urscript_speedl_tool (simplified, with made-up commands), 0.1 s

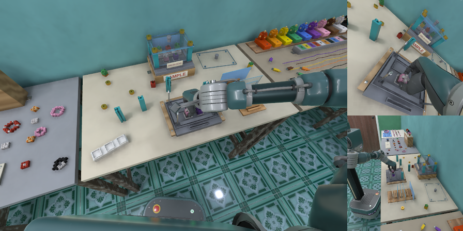R 59 493 344, 0 100 0, -31 0 95, 10, tips 15 29 124, 16 62 125, 7 45 63, -10 42 56, -22 42 51. Base. Head 3 57. Camera 545, 0 84 55, 100 0 0

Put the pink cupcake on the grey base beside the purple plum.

speedl(in_tool([0.000, 0.000, 0.000, 0.00, 0.00, 0.00]), a=5)
rq_move(255)
set_thumb([0.011, 0.010, -0.006])
set_index([0.000, 0.000, 0.000])
set_middle([0.000, 0.000, 0.000])
set_ring([0.000, 0.000, 0.000])
set_little([0.000, 0.000, 0.000])
set_base([0.000, 0.000, 0.00])
set_head([0.00, 0.00])
